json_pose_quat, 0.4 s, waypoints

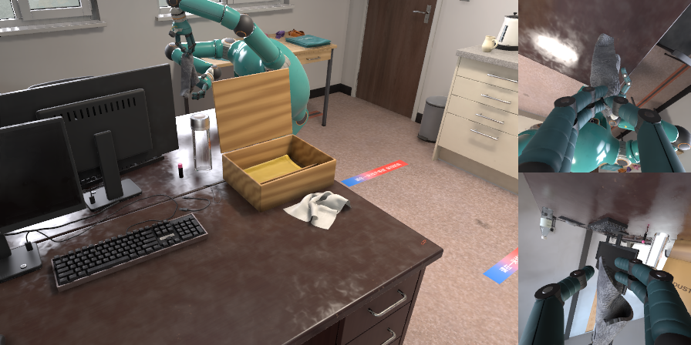R 503 78 164, 85 49 -19, -52 80 -30, 29, tips 0 -23 146, 12 22 147, -12 23 147. L 530 145 378, -21 -11 -97, 46 -89 1, 0, tips 0 8 145, 12 -3 146, -12 -3 147. Base. Camera 1264 1796 810, -48 -71 -51, -83 56 1
{"right": {"position": [0.503, 0.078, 0.164], "rotation": [0.633, -0.310, 0.706, 0.067], "gripper": 0.029, "thumb": [0.000, -0.023, 0.146], "index": [0.012, 0.022, 0.147], "middle": [-0.012, 0.023, 0.147]}, "left": {"position": [0.530, 0.145, 0.378], "rotation": [0.031, 0.965, 0.234, -0.116], "gripper": 0.000, "thumb": [0.000, 0.008, 0.145], "index": [0.012, -0.003, 0.146], "middle": [-0.012, -0.003, 0.147]}, "base": [0.000, 0.000, 0.000]}

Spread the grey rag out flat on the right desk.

{"right": {"position": [0.523, 0.090, 0.161], "thumb": [0.000, -0.024, 0.146], "index": [0.012, 0.023, 0.147]}, "left": {"thumb": [0.000, -0.007, 0.138], "index": [0.012, 0.008, 0.140], "middle": [-0.012, 0.009, 0.141]}}
